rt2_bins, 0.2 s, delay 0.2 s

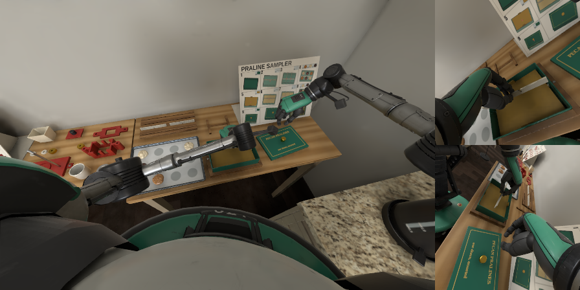R 533 -209 150, 0 -1 -100, -18 98 -1, 4, tips 15 34 125, 16 61 126, 6 44 74, -10 40 66, -21 39 59. L 426 -8 102, 1 -2 -100, -93 -36 -1, 0, tips 14 -39 124, 24 -52 126, 6 -54 125, -10 -43 56, -22 -42 51. Base. Head 8 56. Camera 73 10 610, 55 8 -83, 14 -99 0

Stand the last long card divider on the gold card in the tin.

0 128 128 128 128 128 128 244 128 128 128 128 128 128 128 128 128 128 128 128 128 128 128 128 128 125 128 128 129 255 128 128 128 128 128 128 128 128 128 128 128 128 128 128 128 128 128 128 128 128
